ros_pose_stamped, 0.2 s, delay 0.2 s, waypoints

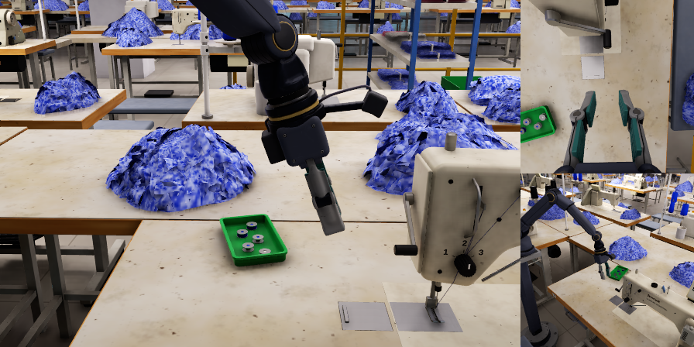R 600 236 179, 34 0 -94, 0 -100 0, 33. Camera 540 -390 462, -4 94 -34, 100 4 -1
pose: {position: {x: 0.6004, y: 0.2365, z: 0.1794}, orientation: {x: 0.985, y: 0.000, z: 0.171, w: 0.001}}
gripper: {position: 0.0334}

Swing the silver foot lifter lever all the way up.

pose: {position: {x: 0.6302, y: 0.2382, z: 0.1594}, orientation: {x: 0.986, y: -0.001, z: 0.169, w: 0.000}}
